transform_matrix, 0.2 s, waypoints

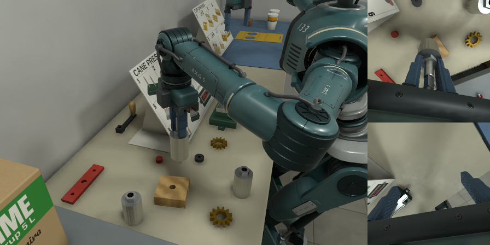R 371 -341 253, 0 0 -100, -50 -86 0, 110. L 368 379 184, 0 0 -100, -75 66 0, 24. Base. Camera 157 903 570, 30 -78 -55, -94 -34 -2
right matrix: 0.864 -0.503 0.004 0.371 -0.503 -0.864 0.003 -0.341 0.002 -0.005 -1.000 0.253; gripper: 0.110
left matrix: -0.663 -0.748 -0.001 0.368 -0.748 0.663 -0.003 0.379 0.003 -0.001 -1.000 0.184; gripper: 0.024
base: 0.000 0.000 0.000

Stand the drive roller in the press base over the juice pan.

right matrix: 0.864 -0.503 0.004 0.371 -0.503 -0.864 0.004 -0.342 0.001 -0.006 -1.000 0.253
left matrix: -0.545 -0.838 -0.001 0.362 -0.838 0.545 -0.003 0.329 0.003 -0.001 -1.000 0.209; gripper: 0.012
